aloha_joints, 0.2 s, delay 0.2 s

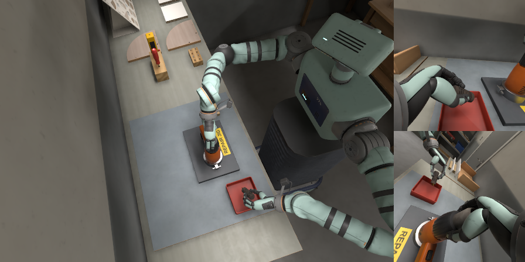R joints 87 36 -53 87 110 -84 22, 529 28 1045, -1 -1 -100, 36 93 -1, 44, tips 12 11 105, 17 68 105, 3 67 105. L joints 15 92 -27 134 -164 31 -62, 446 247 950, 26 -72 -64, -94 -34 0, 15, tips 13 -24 104, 17 -51 105, 3 -54 106. Torso joints 228. Base. Camera 617 421 1894, -4 -47 -88, -96 26 -9
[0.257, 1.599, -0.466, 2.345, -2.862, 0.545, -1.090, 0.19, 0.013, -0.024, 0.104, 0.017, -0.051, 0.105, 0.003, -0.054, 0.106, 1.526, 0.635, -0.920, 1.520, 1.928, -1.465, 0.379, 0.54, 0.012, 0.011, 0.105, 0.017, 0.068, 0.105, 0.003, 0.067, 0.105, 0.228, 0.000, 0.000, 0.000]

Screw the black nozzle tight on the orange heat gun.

[0.255, 1.603, -0.461, 2.349, -2.863, 0.547, -1.086, 0.01, 0.012, -0.033, 0.101, 0.017, -0.050, 0.104, 0.004, -0.045, 0.103, 1.718, 0.668, -1.185, 1.726, 1.604, -1.620, 1.606, 0.36, 0.015, 0.038, 0.098, 0.017, 0.048, 0.102, 0.004, 0.056, 0.103, 0.228, 0.000, 0.000, 0.000]
